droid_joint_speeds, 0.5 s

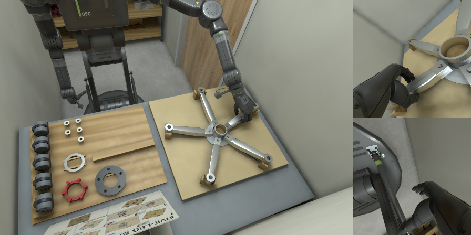R joints -21 5 -3 56 6 -65 60, -42 -210 488, -65 53 -54, 3 -69 -72, 96, tips 15 -12 123, 21 106 124, 4 106 125, -12 107 122, -28 104 102. L joints 77 57 -105 56 58 -31 44, 583 579 886, 4 20 -98, -94 -32 -10, 28, tips 15 -24 124, 24 -67 125, 6 -67 125, -10 -42 56, -22 -42 51. Torso joints 365. Base. Camera 1029 0 1776, -49 25 -84, 30 95 11

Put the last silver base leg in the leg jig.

[0.00, 0.00, 0.00, 0.00, 0.00, 0.00, 0.00, 0.00, 0.000, 0.000, 0.000, 0.000, 0.000, 0.000, 0.000, 0.000, 0.000, 0.000, 0.000, 0.000, 0.000, 0.000, 0.000, -0.01, -0.01, 0.00, -0.02, 0.00, 0.01, 0.00, 0.66, -0.004, 0.053, 0.015, 0.004, -0.030, 0.007, 0.001, -0.026, 0.009, 0.000, 0.000, 0.000, 0.000, 0.000, 0.000, 0.000, 0.000, 0.000, 0.000]
